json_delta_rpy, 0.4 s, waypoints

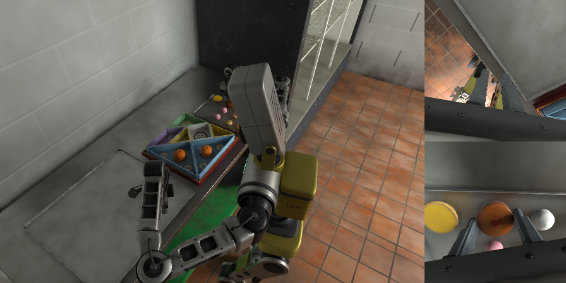R 324 -631 29, 0 0 -100, -100 3 0, 57. L 369 170 132, 0 0 -100, 43 -91 0, 22. Base. Camera 23 664 1031, 22 -68 -70, -96 -29 -1

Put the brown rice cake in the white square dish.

{"right": {"position": {"x": 0.0, "y": 0.0, "z": 3.0}, "rotation": {"roll": 0.0, "pitch": -0.1, "yaw": 0.0}, "grip": 0.49}}
